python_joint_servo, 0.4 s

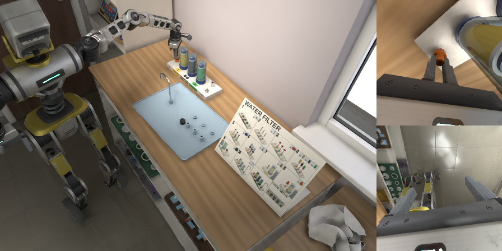R joints -12 112 32 132 -61 89 -129, 288 -283 298, 0 0 -100, 0 -100 0, 110. L joints 73 104 -122 41 -48 64 -46, 51 774 69, 0 0 -100, 47 -88 0, 15. Torso joints 452. Base. Camera 1129 -305 1111, -45 50 -74, 74 67 0
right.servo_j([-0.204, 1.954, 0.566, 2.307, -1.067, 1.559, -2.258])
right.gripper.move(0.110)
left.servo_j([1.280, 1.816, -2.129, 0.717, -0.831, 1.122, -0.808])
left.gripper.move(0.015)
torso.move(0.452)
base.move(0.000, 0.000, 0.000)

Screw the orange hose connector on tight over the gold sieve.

right.servo_j([-0.204, 1.952, 0.565, 2.308, -1.068, 1.559, -2.259])
left.servo_j([1.399, 1.819, -2.170, 0.690, -0.913, 1.152, -1.599])
left.gripper.move(0.008)
